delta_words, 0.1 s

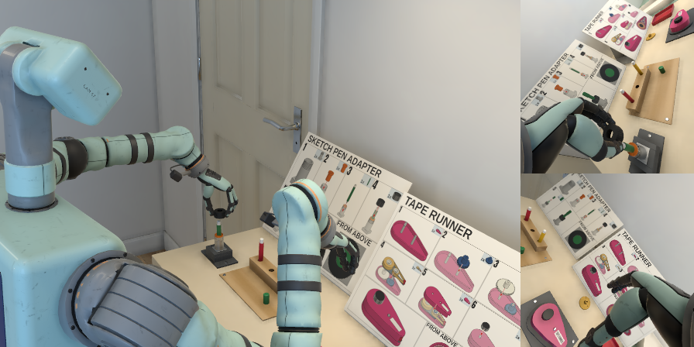R 130 626 1020, 0 100 0, 75 0 66, 81, tips 13 -10 103, 18 89 104, 3 90 105. L -99 714 1469, 1 100 0, -100 1 2, 23, tips 12 -21 104, 21 -56 105, 6 -57 105. Camera 851, 0 38 92, 100 0 0

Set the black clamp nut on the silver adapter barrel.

R right 0 tipaway 0t500500500 L left 4 down 3 away 10 tipaway 0 close 15t501488497i499505499m499506498
